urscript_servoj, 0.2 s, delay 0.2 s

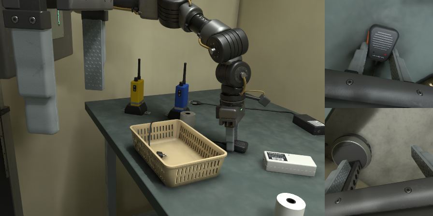R joints -16 127 18 115 -72 31 131, 396 -490 309, 0 0 -100, 0 -100 0, 110. L joints 89 -3 -121 53 -59 13 -50, 645 56 18, 11 -4 -99, -37 -93 0, 38. Torso joints 768. Base. Camera 496 -737 387, -7 94 -33, 99 9 4
servoj([-0.2765, 2.2116, 0.3135, 2.0121, -1.2570, 0.5360, 2.2919]) # right
rq_move(0) # right
servoj([1.5479, -0.0596, -2.1109, 0.9232, -1.0247, 0.2195, -0.8714]) # left
rq_move(167) # left
set_torso([0.768])
set_base([0.000, 0.000, 0.0000])

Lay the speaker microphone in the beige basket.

servoj([-0.2751, 2.2110, 0.3133, 2.0134, -1.2575, 0.5358, 2.2924]) # right
servoj([1.5786, -0.0459, -2.0916, 0.9663, -1.0469, 0.2159, -0.8547]) # left
rq_move(190) # left
set_base([0.000, 0.000, -0.0001])
